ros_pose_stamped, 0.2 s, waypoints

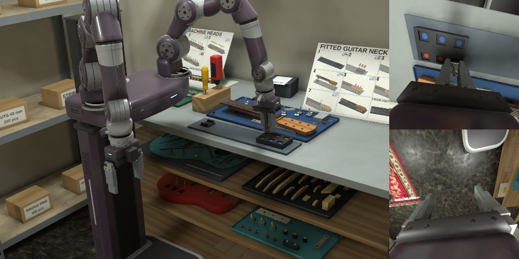R 301 -338 86, 0 0 -100, 0 100 0, 94. L 415 296 52, 8 8 -99, -100 6 -8, 20. Base. Camera 1250 -1195 767, -58 72 -39, 79 61 -5
right_pose: {position: {x: 0.3005, y: -0.3379, z: 0.0864}, orientation: {x: 0.000, y: -1.000, z: -0.001, w: 0.001}}
right_gripper: {position: 0.0940}
left_pose: {position: {x: 0.4147, y: 0.2956, z: 0.0519}, orientation: {x: -0.686, y: 0.725, z: 0.003, w: 0.059}}
left_gripper: {position: 0.0202}
base: {forward: 0.0000, left: 0.0000, turn_left: 0.000}

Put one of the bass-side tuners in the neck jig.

left_pose: {position: {x: 0.4141, y: 0.2945, z: 0.0472}, orientation: {x: -0.686, y: 0.725, z: 0.002, w: 0.060}}
left_gripper: {position: 0.0142}
